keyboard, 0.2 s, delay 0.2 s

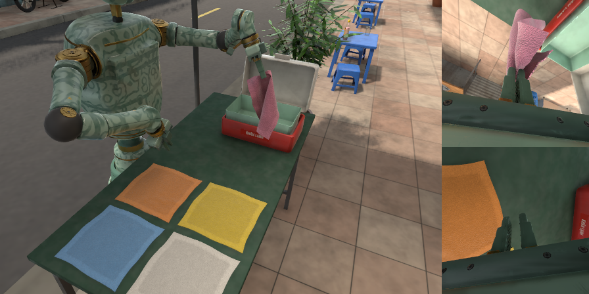R -200 707 979, 20 88 43, 37 -48 80, 15. L 172 448 1098, 42 88 -21, 18 14 97, 3. Base. Camera 854, 1 59 81, 100 -2 0

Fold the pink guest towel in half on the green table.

L> a5 f7 s5 i3 e6 l1 x1
